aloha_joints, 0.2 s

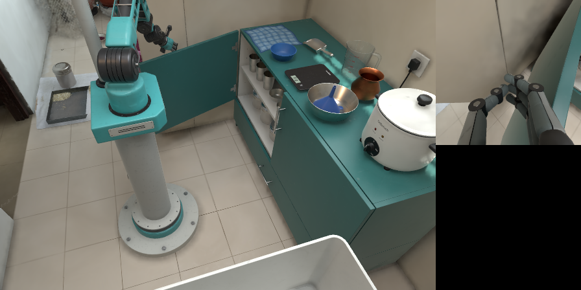R joints -74 64 98 19 -22 116, 290 586 231, 47 52 -71, 74 -67 0, 0, tips 0 -7 122, 19 1 122, 0 5 124, -19 1 123. Camera 92 -972 1093, 19 65 -73, 96 -29 -1
[-1.284, 1.117, 1.704, 0.333, -0.390, 2.027, 0.00, 0.000, -0.007, 0.122, 0.019, 0.001, 0.122, 0.000, 0.005, 0.124, -0.019, 0.001, 0.123]

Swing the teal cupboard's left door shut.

[-1.237, 1.082, 1.884, 0.351, -0.552, 2.061, 0.00, 0.000, -0.004, 0.120, 0.019, 0.001, 0.122, 0.000, 0.001, 0.122, -0.019, 0.002, 0.123]
